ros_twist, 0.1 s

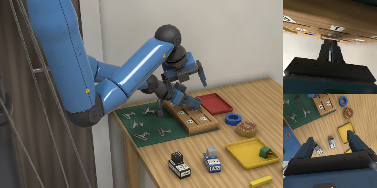R 477 34 253, 36 31 -88, 93 -14 33, 94. L 585 281 57, 84 11 -53, -14 99 0, 12. Camera 74 -1247 895, 17 88 -44, 98 -21 -4

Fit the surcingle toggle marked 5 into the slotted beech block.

right_twist: {linear: {x: 0.000, y: 0.000, z: 0.000}, angular: {x: 0.00, y: 0.00, z: 0.00}}
right_gripper: {position: 0.094}
left_twist: {linear: {x: 0.001, y: 0.001, z: -0.010}, angular: {x: 0.00, y: 0.00, z: 0.00}}
left_gripper: {position: 0.008}
